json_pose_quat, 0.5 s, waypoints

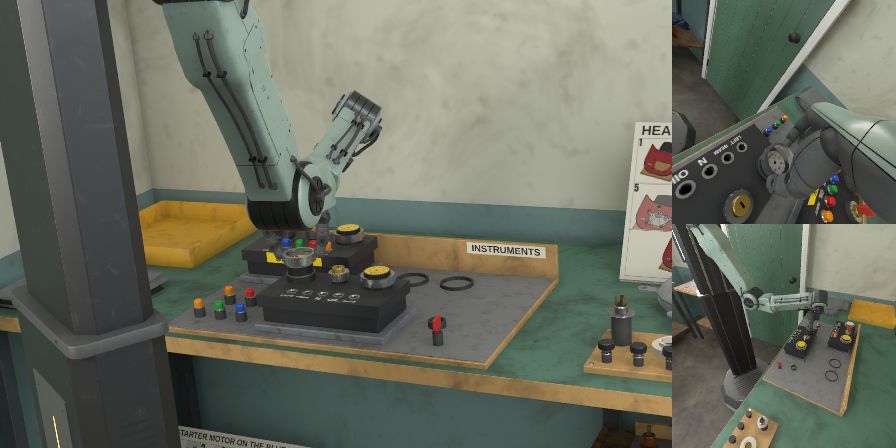R 387 404 134, 0 0 -100, -76 65 0, 34, tips 20 20 149, 19 91 150, 8 54 76, -13 52 68. Base. Camera -476 -1279 747, 47 83 -29, 85 -51 -9
{"arm": {"position": [0.387, 0.404, 0.134], "rotation": [0.001, -0.421, 0.907, 0.001], "gripper": 0.034, "thumb": [0.020, 0.020, 0.149], "index": [0.019, 0.091, 0.150], "middle": [0.008, 0.054, 0.076], "ring": [-0.013, 0.052, 0.068]}, "base": [0.000, 0.000, 0.000]}

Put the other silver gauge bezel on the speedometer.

{"arm": {"position": [0.387, 0.404, 0.112], "gripper": 0.018, "thumb": [0.021, 0.039, 0.145], "index": [0.022, 0.072, 0.146]}}
